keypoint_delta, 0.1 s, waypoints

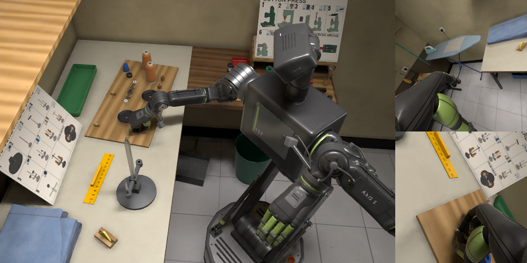R -236 1300 1131, -4 98 19, -97 1 -25, 0, tips 18 35 106, 19 54 107, 7 45 63, -10 42 56, -22 41 51. L 220 864 458, 0 100 1, 80 0 60, 96, tips 15 12 123, 21 -106 124, 4 -106 125, -13 -107 122, -28 -104 102. Base. Camera 1311, 2 75 66, 100 -2 0

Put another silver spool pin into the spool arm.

R497482503504503481504503481t500502499i500498499m500500504r500500503l501500502 L500500501501500498501499498 B500500500
